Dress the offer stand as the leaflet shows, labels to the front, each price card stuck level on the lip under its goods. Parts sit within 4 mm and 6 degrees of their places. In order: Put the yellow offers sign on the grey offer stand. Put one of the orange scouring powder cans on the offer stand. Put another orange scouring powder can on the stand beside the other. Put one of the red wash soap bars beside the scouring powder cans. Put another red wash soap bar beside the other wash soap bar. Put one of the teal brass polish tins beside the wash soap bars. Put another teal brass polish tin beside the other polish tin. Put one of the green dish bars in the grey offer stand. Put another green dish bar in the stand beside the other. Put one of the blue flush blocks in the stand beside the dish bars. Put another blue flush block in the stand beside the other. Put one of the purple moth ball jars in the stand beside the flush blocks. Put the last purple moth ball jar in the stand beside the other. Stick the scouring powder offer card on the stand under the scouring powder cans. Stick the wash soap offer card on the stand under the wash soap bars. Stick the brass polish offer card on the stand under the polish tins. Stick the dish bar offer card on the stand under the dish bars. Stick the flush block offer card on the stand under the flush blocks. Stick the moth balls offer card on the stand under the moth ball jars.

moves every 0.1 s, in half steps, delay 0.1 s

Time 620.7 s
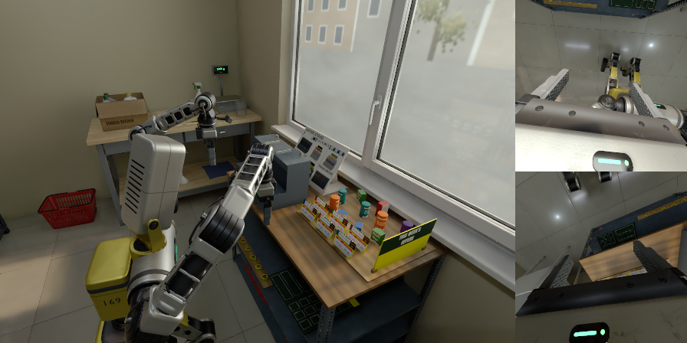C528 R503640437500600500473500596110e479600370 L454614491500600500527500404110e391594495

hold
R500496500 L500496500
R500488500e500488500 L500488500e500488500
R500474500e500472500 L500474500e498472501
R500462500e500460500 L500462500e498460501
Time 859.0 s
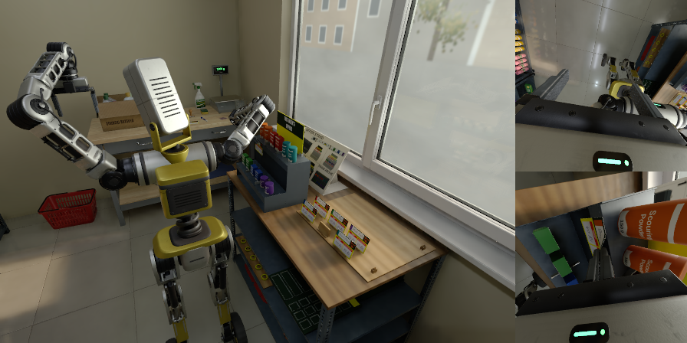C528 R498657635555580523574441531000e507584568 L329575507500600500590500543110e336555444

R496500497500500500510
R496500497500500500509
hold
hold
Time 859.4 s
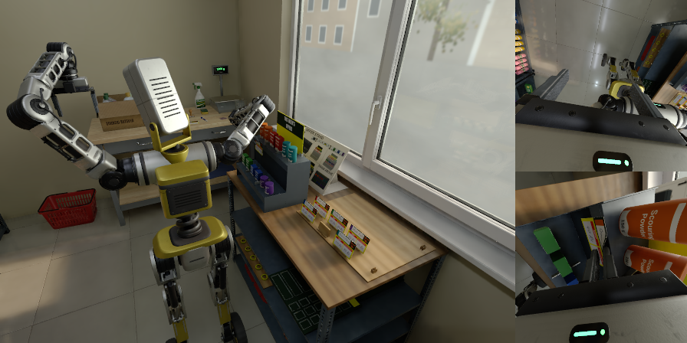C528 R498657634555580524574440531008e506584568 L329575507500600500590500543110e336555444

R497494499
R494490496
R491488495
R492490497
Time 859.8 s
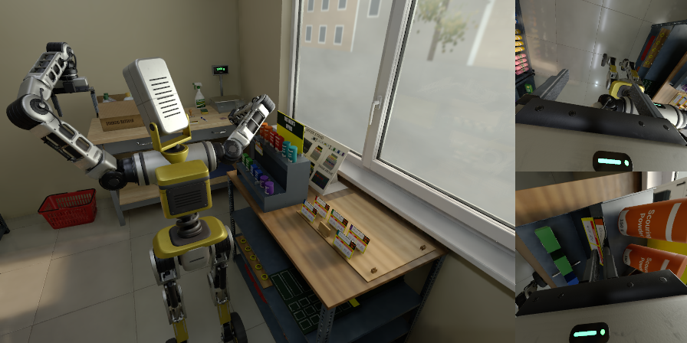C528 R497656634555580524574440531008e506583568 L329575507500600500590500543110e336555444

R495492498
hold
hold
hold
R492488497
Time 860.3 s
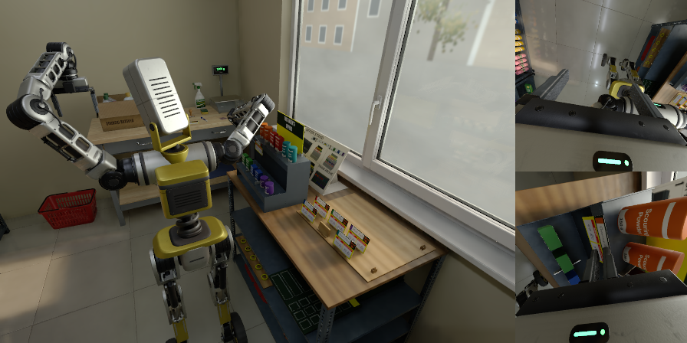C528 R496655634555580523574440531008e506582568 L329575507500600500590500543110e336555444

R481474494
R478468491
R480472492497502499500
R489482496
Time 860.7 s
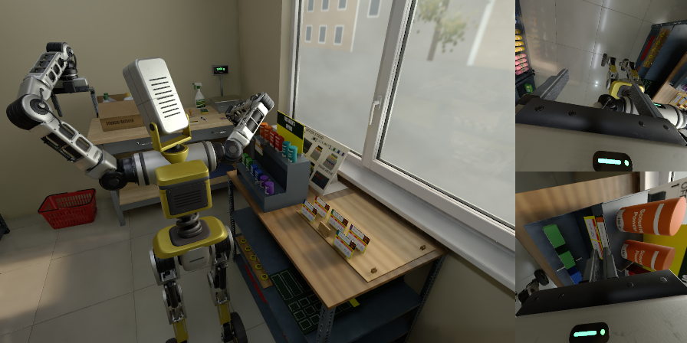C528 R493650632555580524574440531008e505580567 L329575507500600500590500543110e336555444

hold
R500500500
hold
R501500497500500500519
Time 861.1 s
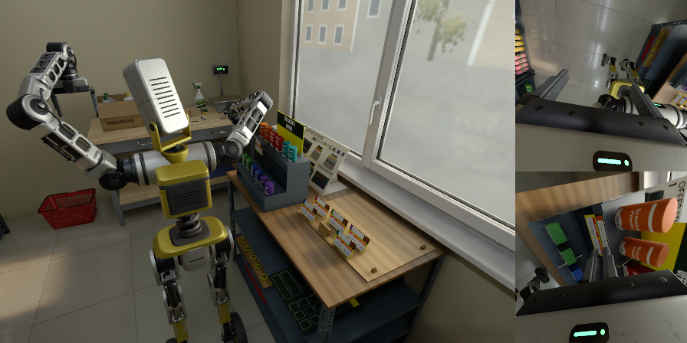C528 R491648632555580522574441531008e504579567 L329575507500600500590500543110e336555444

R509494487499500503500
R523484471498500505500
R542468446496500511500
R555458426494500514500e598526427
